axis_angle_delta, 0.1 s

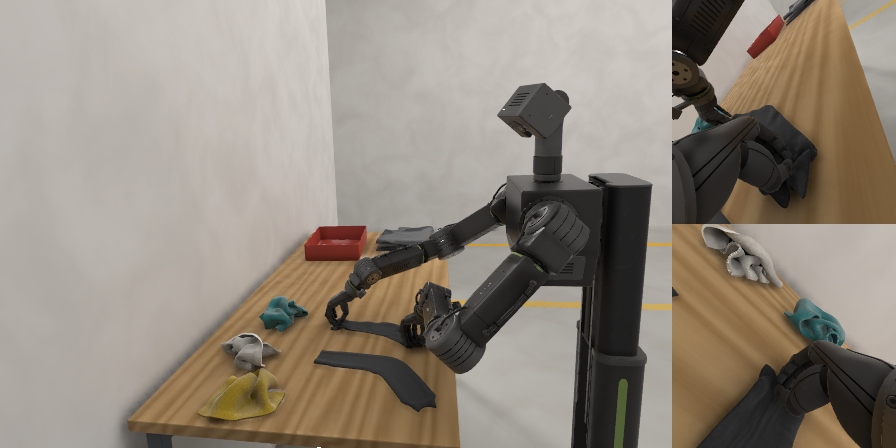R 632 -179 12, 2 0 -100, 100 0 2, 3, tips 13 36 101, 17 50 104, 4 53 104, -10 52 102, -23 54 92. L 373 -76 11, 1 -2 -100, -62 79 -2, 0, tips 14 -39 99, 17 -48 103, 3 -51 103, -11 -52 102, -23 -53 92. Base. Camera 302 1256 676, 21 -95 -22, -98 -20 -6

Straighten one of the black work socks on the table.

right position: -0.3 0.0 -0.3; rotation: -0.15 0.97 0.19 0.3; gripper: 1.5; thumb: -0.1 -1.1 0.4; index: 0.0 0.4 0.2; middle: 0.0 0.1 0.1; ring: 0.0 0.2 0.0; little: 0.0 0.2 0.0
left position: 0.2 -0.2 -0.2; rotation: 0.75 0.60 0.29 0.2; gripper: 1.4; thumb: -0.1 1.3 0.5; index: 0.1 -0.6 0.2; middle: 0.0 -0.2 0.1; ring: 0.0 -0.2 0.0; little: 0.0 -0.3 0.0
base: 0.0 0.0 0.0
